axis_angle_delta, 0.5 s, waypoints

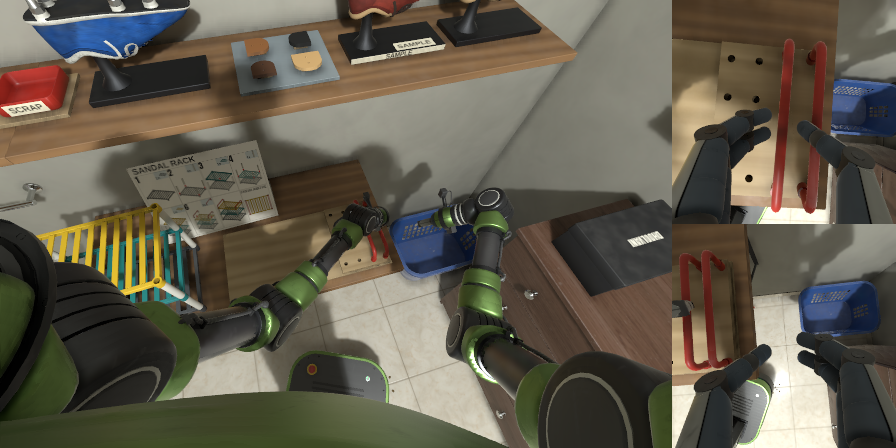R 607 -222 167, 39 17 -90, 40 -92 0, 28, tips 0 -23 146, 12 22 146, -12 22 147. L 609 -17 107, 39 17 -91, 41 -91 0, 28, tips 0 23 146, 12 -22 147, -12 -22 146. Base. Camera 94 16 985, 49 7 -87, 15 -99 0

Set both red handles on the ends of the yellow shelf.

right position: 0.0 0.1 0.0; rotation: 0.67 0.74 0.04 0.2; gripper: 2.8; thumb: 0.0 0.0 0.0; index: 0.0 0.0 0.1; middle: 0.0 0.0 0.0
left position: 0.1 0.2 -2.3; rotation: 0.37 0.88 0.29 0.1; gripper: 1.1; thumb: 0.0 -1.1 0.0; index: 0.0 1.0 0.0; middle: 0.0 1.0 0.0
base: 0.0 0.0 0.0
